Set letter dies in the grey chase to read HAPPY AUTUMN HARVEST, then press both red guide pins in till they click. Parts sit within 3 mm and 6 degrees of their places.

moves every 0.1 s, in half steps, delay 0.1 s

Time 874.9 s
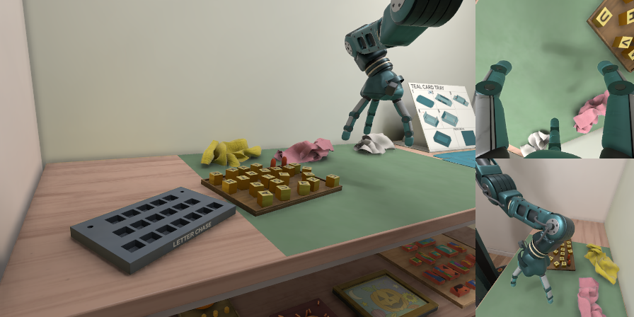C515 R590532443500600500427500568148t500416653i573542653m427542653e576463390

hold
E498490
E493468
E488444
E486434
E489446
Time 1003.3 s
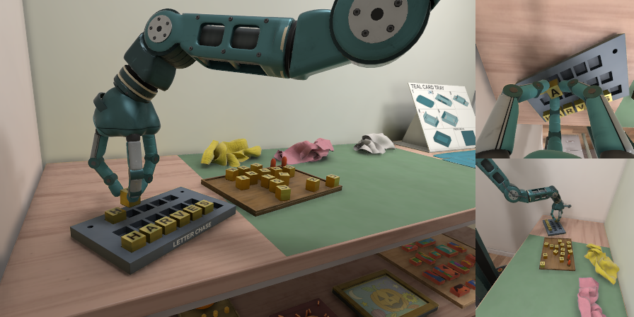C515 R458547366500600500600500499021t500481652i514508652m483510652e536484340

R500504500t499509496i493499497m511489493
R500512500t499509496i493499497m511489493
R500514500500502500500t499509496i493499497m511489493
R500514500t499509496i493499497m511489493
R500512500t499509496i493499497m511488493
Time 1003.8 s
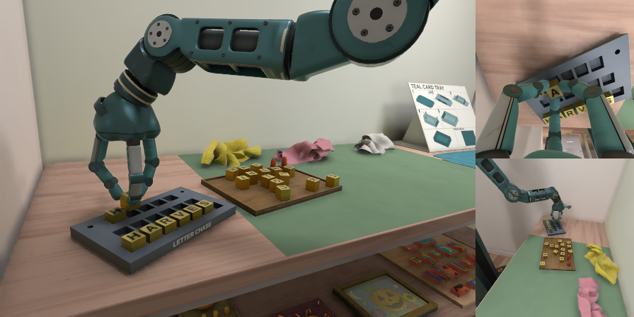C515 R458549366500600500600500498021t500481652i514508652m483510652e536484340

R499510501t499509496i493500497m511488493
R500508500t499509496i493500497m511488493
R500508500t499509496i493500498m511488494
R500508500t499509496i493500498m511488493
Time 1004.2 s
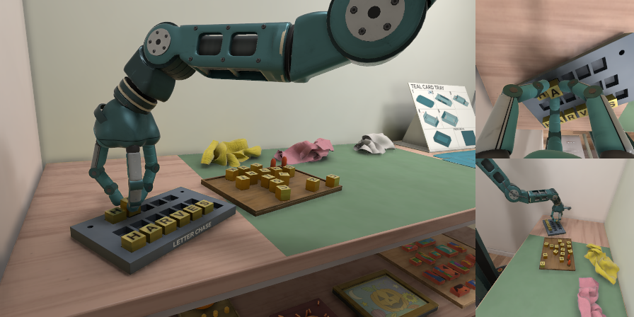C515 R458551366500600500600500498021t500481652i514508652m483510652e536483340

R500510500t499509496i493500498m511488493
R500508500t499509496i493500497m511488493
R500506500t499509496i493500497m511488493
Rt499509496i493500497m511488493
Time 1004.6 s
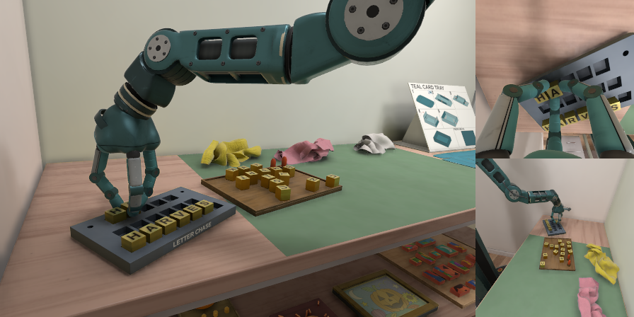C515 R458553366500600500600500498021t500481652i514508652m483510652e535483340

Rt499509496i493500498m511488493
Rt499509496i493500498m511488493
Rt499509496i493500498m511488493
R501500501t499507497i495500498m508491495
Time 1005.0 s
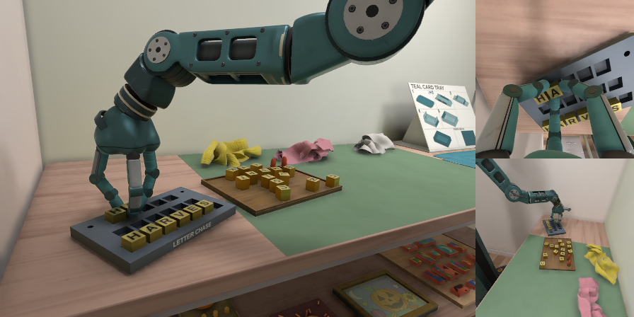C515 R458553366500600500600500498021t500481652i514508652m483510652e535483340

Rt500502499i498500499m503497498
Rt500499500i501500500m499500500
Rt500499500i501501500
Rt500498500i502501500m499501500
Rt500498500i502501500m498501500
Ri502501500
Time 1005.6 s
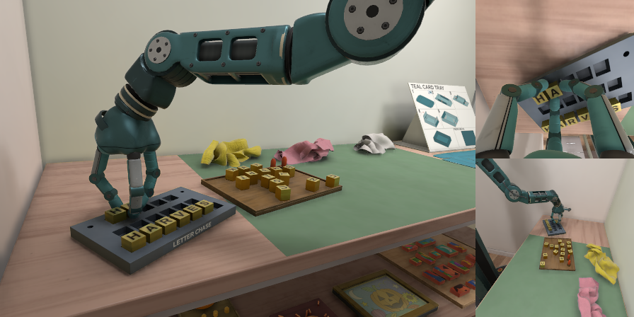C515 R458553366500600500600500498026t500478652i516509652m480511653e535483340

hold
R501498499i503502500
R501484499
R503468500t500499500i503502500
R515454514500494500500
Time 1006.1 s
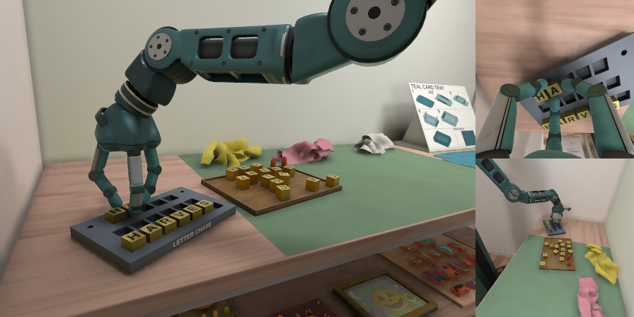C515 R458551366500600500600500498030t500477653i519511652m479512653e536484340

R534448531499486499500t500499500
R557458551499478499500t500499500
R572470565500474500500
R580484571500472500500
